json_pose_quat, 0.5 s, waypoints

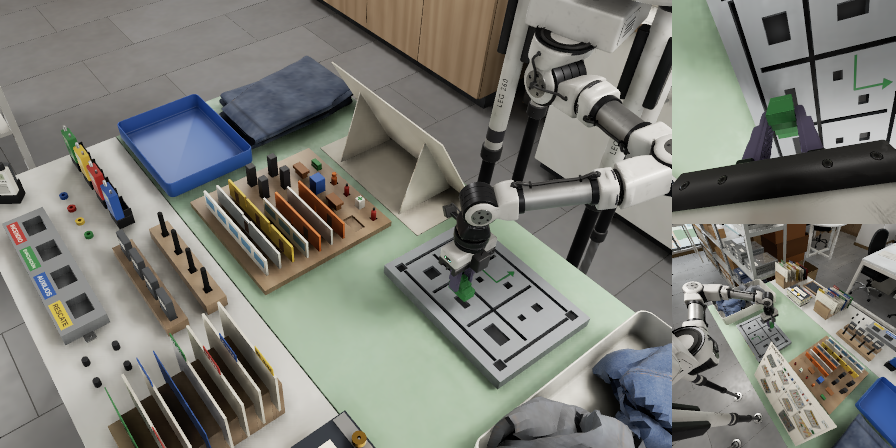R 670 64 100, 1 0 -100, -97 26 -1, 28. Base. Camera 1493 403 1138, -54 -45 -71, -64 77 0
{"arm": {"position": [0.670, 0.064, 0.100], "rotation": [0.002, -0.608, 0.794, -0.003], "gripper": 0.028}, "base": [0.000, 0.000, 0.000]}

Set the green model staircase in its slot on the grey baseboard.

{"arm": {"position": [0.687, 0.163, 0.093], "rotation": [0.003, -0.608, 0.794, -0.003], "gripper": 0.000}}
